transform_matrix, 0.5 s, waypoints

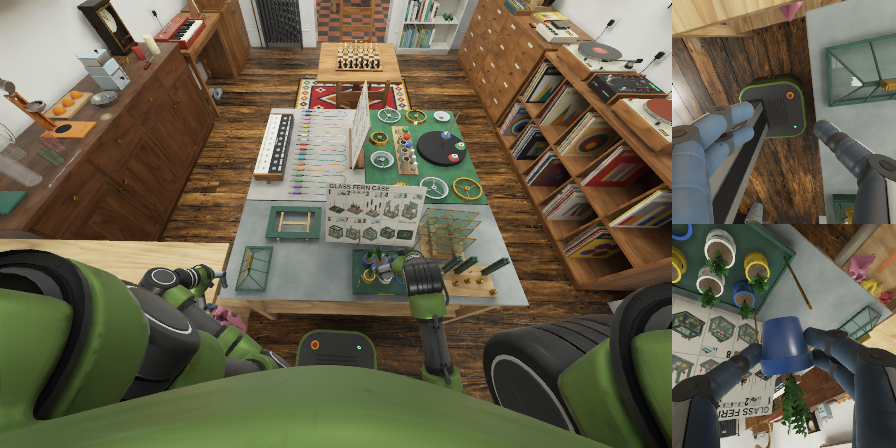R 364 -138 282, 26 43 -86, -65 74 17, 37, tips 0 -27 145, 12 25 146, -12 31 146. L 254 411 215, -14 -6 -99, 96 -26 -12, 55, tips 0 37 145, 12 -36 146, -12 -35 146. Base. Camera 97 4 986, 51 3 -86, 5 -100 0
right matrix: -0.716 -0.647 0.263 0.364 -0.514 0.743 0.429 -0.138 -0.473 0.172 -0.864 0.282; gripper: 0.037; thumb: 0.000 -0.027 0.145; index: 0.012 0.025 0.146; middle: -0.012 0.031 0.146
left matrix: 0.249 0.959 -0.136 0.254 0.964 -0.259 -0.062 0.411 -0.095 -0.116 -0.989 0.215; gripper: 0.055; thumb: 0.000 0.037 0.145; index: 0.012 -0.036 0.146; middle: -0.012 -0.035 0.146
base: 0.000 0.000 0.000

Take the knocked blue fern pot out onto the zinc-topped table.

right matrix: -0.578 -0.554 0.599 0.370 -0.283 0.825 0.490 -0.021 -0.766 0.113 -0.633 0.284; gripper: 0.022; thumb: 0.000 -0.017 0.142; index: 0.012 0.019 0.145; middle: -0.012 0.021 0.144
left matrix: 0.249 0.959 -0.137 0.255 0.964 -0.259 -0.062 0.410 -0.095 -0.117 -0.989 0.215; middle: -0.012 -0.036 0.146
